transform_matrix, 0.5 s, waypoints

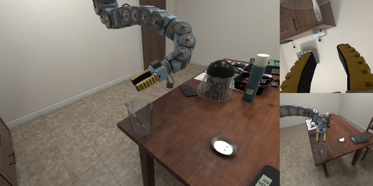R 699 -274 254, -37 -87 -33, 92 -39 0, 43. Camera 1120 -602 522, -67 55 -50, 67 74 -8
matrix: 0.130 0.921 -0.368 0.699 0.308 -0.390 -0.868 -0.274 -0.942 0.000 -0.335 0.254; gripper: 0.043

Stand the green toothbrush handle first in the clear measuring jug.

matrix: 0.134 0.918 -0.374 0.701 0.314 -0.397 -0.862 -0.270 -0.940 -0.002 -0.341 0.271
